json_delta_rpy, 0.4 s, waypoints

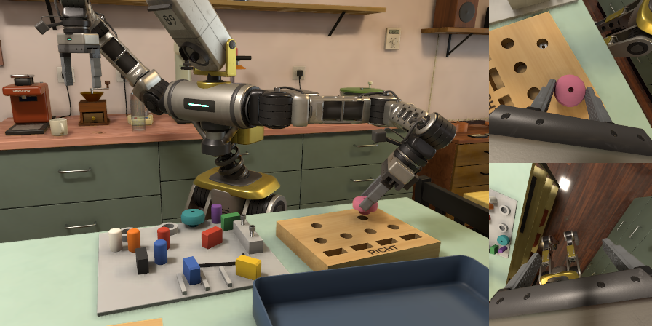R 358 -185 324, 0 0 -100, 0 -100 0, 110. L 131 512 82, 16 -57 -81, -96 -27 0, 53. Base. Camera 1003 766 408, -80 -54 -27, -56 83 1

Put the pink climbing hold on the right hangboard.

{"right": {"position": {"x": -0.1, "y": -0.2, "z": -0.1}}, "left": {"position": {"x": 1.3, "y": -0.9, "z": 0.1}, "rotation": {"roll": 0.1, "pitch": 0.0, "yaw": 5.3}, "grip": 0.39}}
